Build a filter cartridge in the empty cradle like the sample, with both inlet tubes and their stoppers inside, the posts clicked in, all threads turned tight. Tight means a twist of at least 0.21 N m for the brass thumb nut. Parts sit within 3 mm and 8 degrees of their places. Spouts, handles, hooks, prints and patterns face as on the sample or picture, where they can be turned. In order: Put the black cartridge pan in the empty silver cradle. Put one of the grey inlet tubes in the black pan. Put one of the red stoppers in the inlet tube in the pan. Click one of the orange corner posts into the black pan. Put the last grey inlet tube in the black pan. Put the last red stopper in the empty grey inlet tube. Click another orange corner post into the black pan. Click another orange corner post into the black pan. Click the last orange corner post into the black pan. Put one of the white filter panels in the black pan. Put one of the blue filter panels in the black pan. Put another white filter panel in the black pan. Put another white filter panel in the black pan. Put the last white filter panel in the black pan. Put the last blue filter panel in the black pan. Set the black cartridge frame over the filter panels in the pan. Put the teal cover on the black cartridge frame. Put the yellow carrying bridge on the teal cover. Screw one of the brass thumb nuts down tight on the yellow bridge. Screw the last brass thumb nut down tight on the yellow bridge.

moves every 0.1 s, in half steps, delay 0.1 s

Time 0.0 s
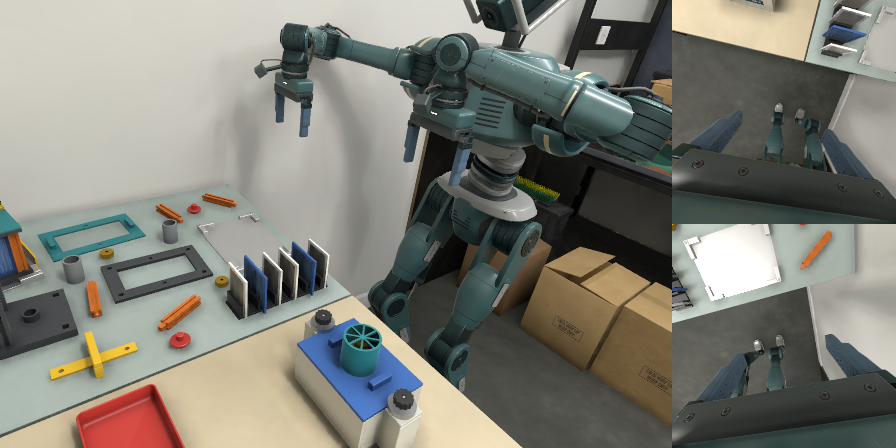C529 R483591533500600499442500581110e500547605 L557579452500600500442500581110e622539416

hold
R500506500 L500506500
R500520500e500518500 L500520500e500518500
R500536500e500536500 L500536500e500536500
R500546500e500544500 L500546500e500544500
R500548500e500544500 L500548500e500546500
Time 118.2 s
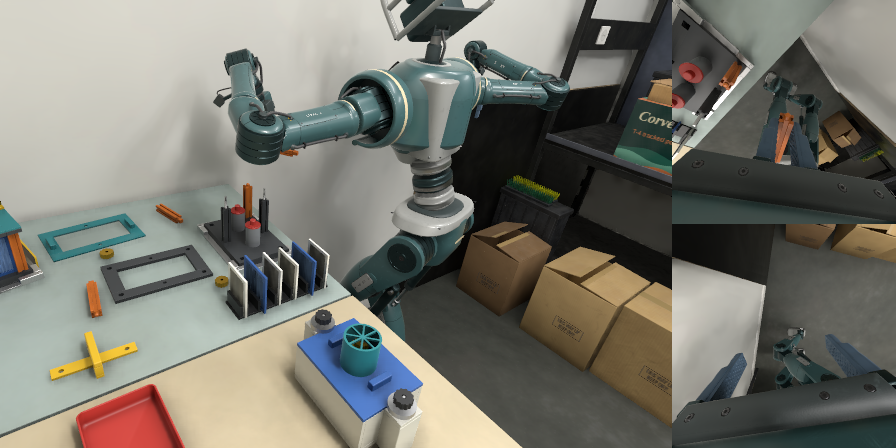C529 R628601656500600501588500453110e678565604 L471605532532594511531479593017e475572456

L502498501
hold
L500500500
hold
B502504504
B504510512
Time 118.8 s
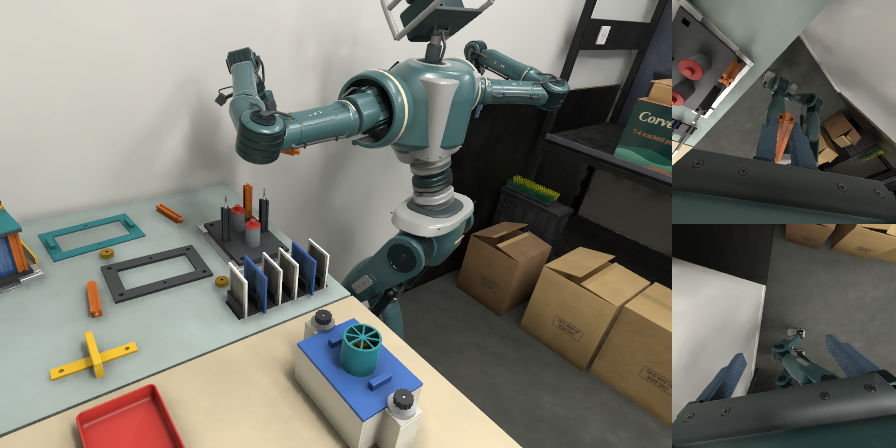C529 R628601656500600501588501453110e678565604 L471605532531594511531479593017e475572456

B507517520
B509524527
B511528532
B512531536
B513533538
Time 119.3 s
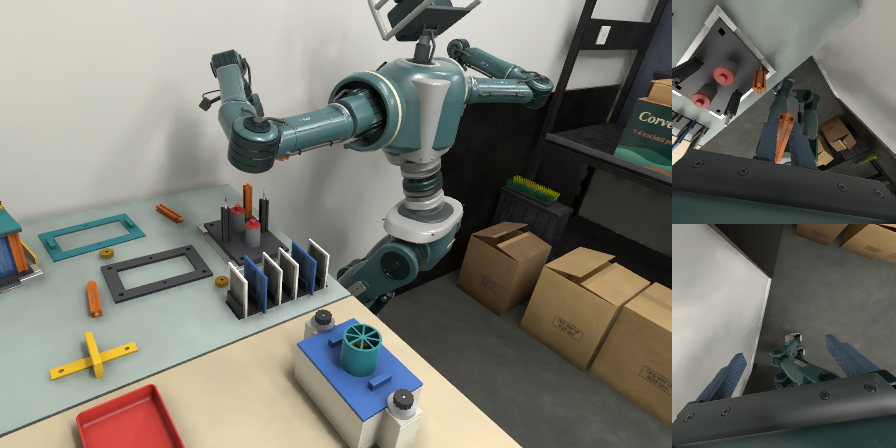C529 R610601654500600501592501460110e664565606 L463605518530594514523479595017e473572443

B513534538
B512532537
B511528533
B509524528
B507518521
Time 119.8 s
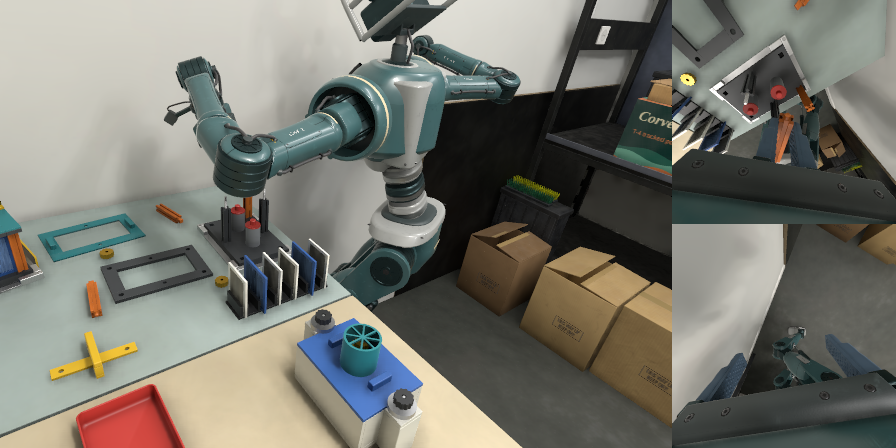C529 R576601647500600501597500475110e636565608 L452605490528594518508479597017e474572415

B505511513
hold
hold
hold
hold
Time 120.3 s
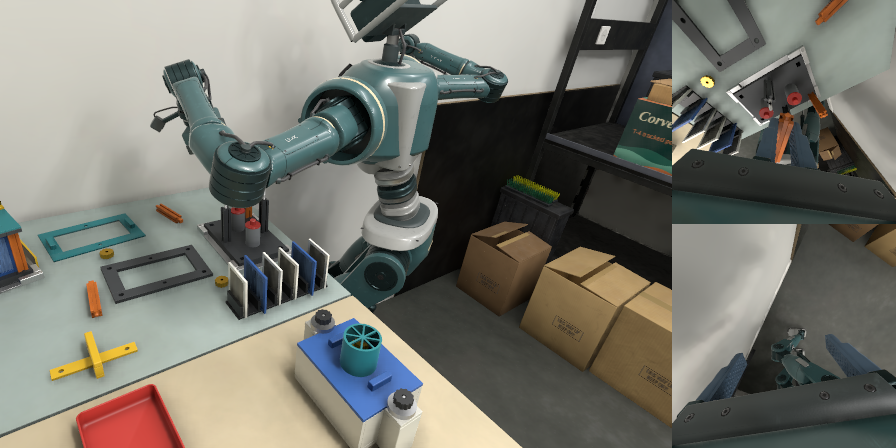C529 R569601645500600501598500478110e632565608 L450605484527594519505479598017e474572412

hold
L497498501500490504500
L495498504500480507500
L492500505500472512500
L490502506499468513500
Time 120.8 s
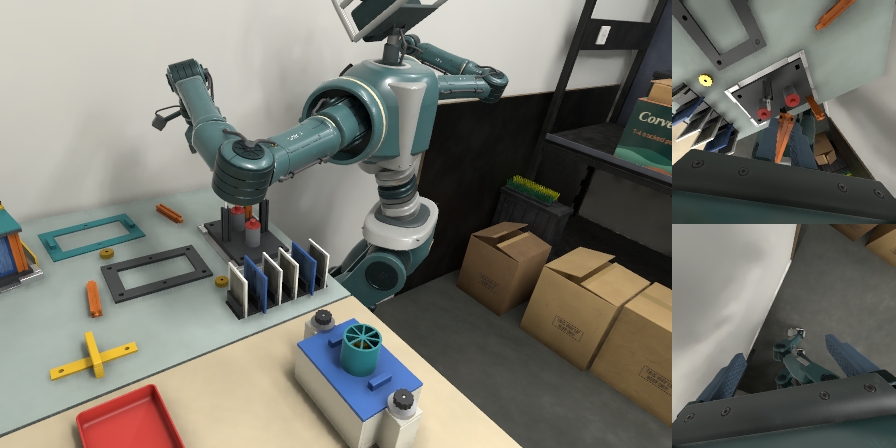C529 R569601645500600501597500478110e632565608 L449604485522595522496479598017e477569410

L490504506499466513500
L488506505497464512500
L489506503496464514500
L489506503496466514500
L491506504495466513500
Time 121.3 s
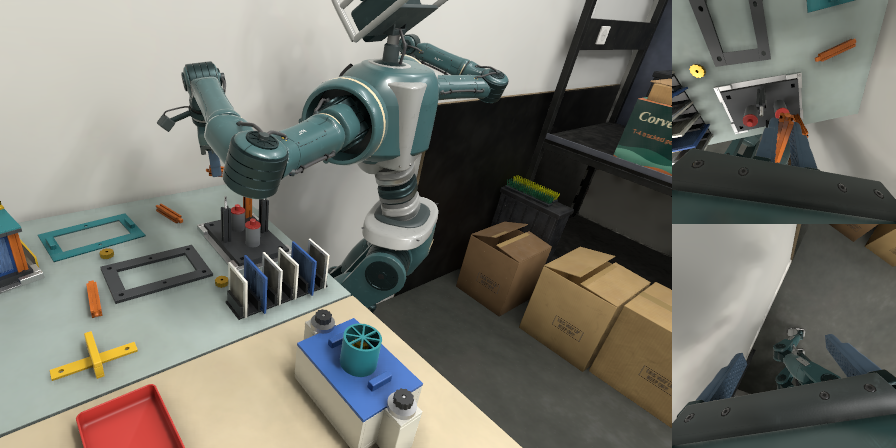C529 R569601645500600501598500478110e632565608 L446606486501597523467479592017e481565408

L491506504493466512500
L489508503493464512500
L490508501493464512500
L491506499493466512500
L491506499492464509500
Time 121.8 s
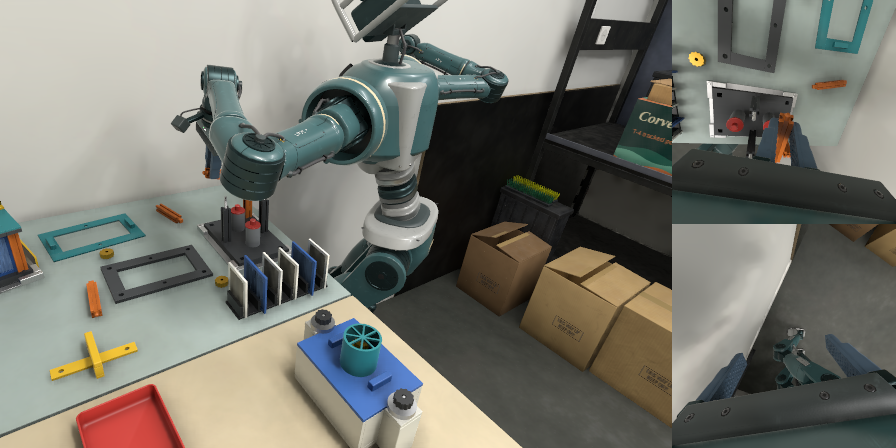C529 R569601645500600501598500478110e632565608 L444608487484598513440480578017e477569410

L491506499490464508500
L494508499488464509500
L494508499488464509500
L494506499489466507500
L494506499490466506500e463518531
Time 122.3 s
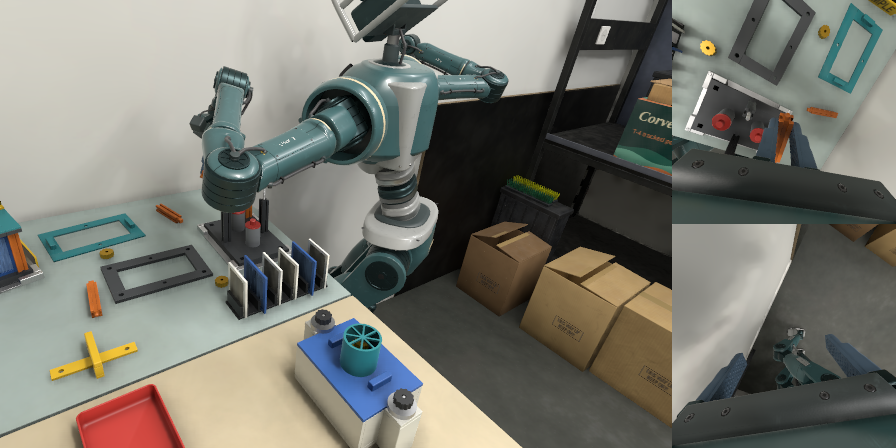C529 R569601645500600501598500478110e632565608 L442610486475597496419481556017e466579418

L497508498488464505500e464502530
L497508498488464505500e467486529
L496508500488464505500e468466527
L498508499487466502500e470456524
L499506497487464502500e471454525
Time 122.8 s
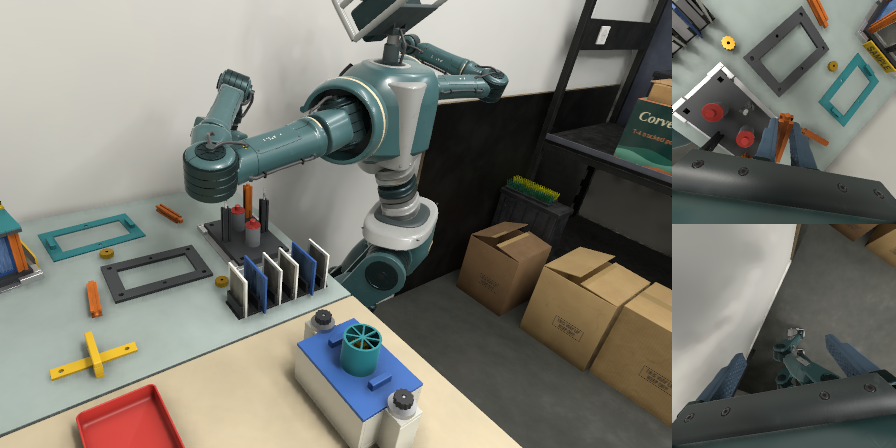C529 R569601645500600501598500478110e632565608 L440612486475594476406482528017e457574426

Re501500498 L499506497486464501500e473456530
Re501498498 L500508500487464499500e474460531
L500508500488466497500e477466531
L500506500488466497500e479472532
L503506499488464497500e482472531
